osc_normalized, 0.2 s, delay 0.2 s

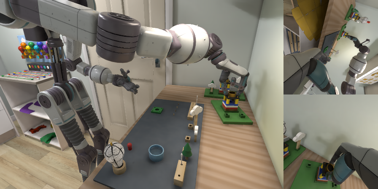R 869 49 113, 4 0 -100, 98 -22 4, 16, tips 22 33 153, 23 82 155, 9 56 78. L 319 127 146, 30 -72 62, -69 29 66, 119, tips 21 14 152, 30 -130 154, 6 -130 154. Base. Camera 632 -689 415, -26 88 -40, 96 25 -7

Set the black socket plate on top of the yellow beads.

[0.000, 0.000, 0.000, 0.000, 0.000, 0.000, 0.98, 0.000, 0.000, 0.000, 0.000, 0.000, 0.000, 0.000, 0.000, 0.000, 0.000, 0.000, 0.000, 0.000, 0.000, 0.000, -1.00, 0.000, 0.000, 0.000, 0.000, 0.000, 0.000, 0.000, 0.000, 0.000, 0.000, 0.000, 0.000]
